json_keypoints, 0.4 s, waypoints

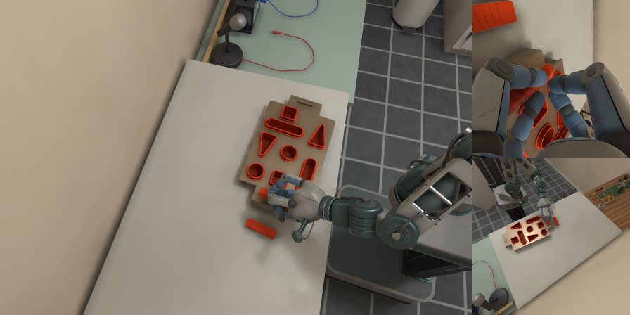R 573 212 90, 80 -17 -58, 21 -82 54, 10, tips 0 -21 154, 9 0 150, 0 9 150, -25 0 157. Base. Camera 584 532 961, 12 -41 -91, -95 -32 1
{"arm": {"points": [477.0, 233.2, 159.5, 569.5, 224.6, 82.0, 575.8, 199.9, 98.2], "thumb": [0.0, -20.5, 153.6], "index": [9.0, 0.0, 149.7], "middle": [0.0, 8.6, 149.7], "ring": [-25.4, 0.0, 157.0]}, "base": [0.0, 0.0, 0.000]}

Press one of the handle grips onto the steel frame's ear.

{"arm": {"points": [475.2, 234.6, 149.9, 568.4, 222.0, 74.7, 572.7, 205.7, 85.4], "thumb": [0.0, -2.8, 143.7], "index": [-9.9, 0.0, 136.4], "middle": [0.0, -10.3, 136.3], "ring": [11.1, 0.0, 132.7]}}
